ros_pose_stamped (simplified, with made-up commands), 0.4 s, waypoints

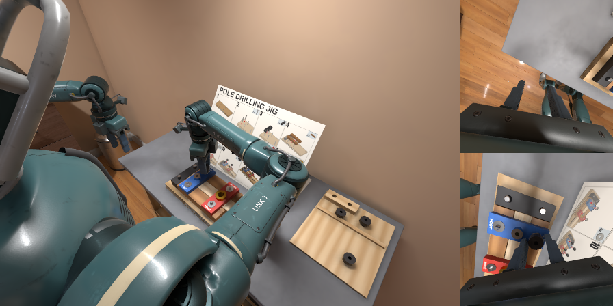R 458 22 91, 0 1 -100, 96 29 0, 35. L 364 305 142, -1 0 -100, 1 -100 0, 47. Base. Camera 35 -318 618, 65 37 -66, 48 -88 -2
right_pose: {position: {x: 0.4578, y: 0.0218, z: 0.0912}, orientation: {x: -0.597, y: -0.802, z: -0.004, w: 0.002}}
right_gripper: {position: 0.0345}
left_pose: {position: {x: 0.3636, y: 0.3054, z: 0.1424}, orientation: {x: -1.000, y: -0.003, z: 0.004, w: 0.002}}
left_gripper: {position: 0.0466}
base: {forward: 0.0000, left: 0.0000, turn_left: 0.000}

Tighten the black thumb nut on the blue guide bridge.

right_pose: {position: {x: 0.4577, y: 0.0218, z: 0.0910}, orientation: {x: -0.196, y: -0.981, z: -0.003, w: 0.004}}
left_pose: {position: {x: 0.3636, y: 0.3054, z: 0.1425}, orientation: {x: -1.000, y: -0.003, z: 0.004, w: 0.002}}
base: {forward: 0.0000, left: -0.0001, turn_left: 0.000}
